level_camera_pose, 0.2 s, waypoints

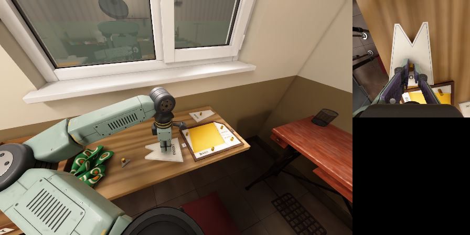R -47 446 322, 0 100 0, -11 0 99, 11. Base. Head -14 40. Camera 517, 0 64 76, 100 0 0
R488611331500600500489500599011 B500500500 E500500

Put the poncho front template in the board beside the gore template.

R494611333500600500506500600000
